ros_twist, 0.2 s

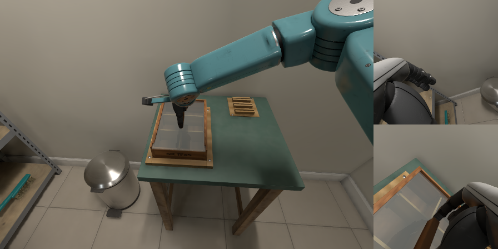R 599 -159 86, 0 -1 -100, 91 -41 0, 37, tips 15 10 125, 15 80 125, 7 45 63. L 438 361 472, 0 0 -100, -100 0 0, 96, tips 15 12 123, 21 -106 124, 4 -106 125. Base. Head -20 46. Camera 197 -28 480, 66 -24 -71, -35 -94 0

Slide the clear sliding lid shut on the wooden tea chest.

right_twist: {linear: {x: 0.000, y: 0.000, z: 0.000}, angular: {x: 0.00, y: 0.00, z: 0.00}}
right_gripper: {position: 0.039}
right_thumb: {thumb_x: -0.001, thumb_y: -0.042, thumb_z: 0.000}
right_index: {index_x: -0.001, index_y: 0.040, index_z: 0.001}
right_middle: {middle_x: 0.000, middle_y: 0.000, middle_z: 0.000}
left_twist: {linear: {x: 0.000, y: 0.000, z: 0.000}, angular: {x: 0.00, y: 0.00, z: 0.00}}
left_gripper: {position: 0.096}
left_thumb: {thumb_x: 0.000, thumb_y: 0.000, thumb_z: 0.000}
left_index: {index_x: 0.000, index_y: 0.000, index_z: 0.000}
left_middle: {middle_x: 0.000, middle_y: 0.000, middle_z: 0.000}
cmd_vel: {linear: {x: 0.000, y: 0.000}, angular: {z: 0.00}}
head: {pan: 0.00, tilt: 0.00}
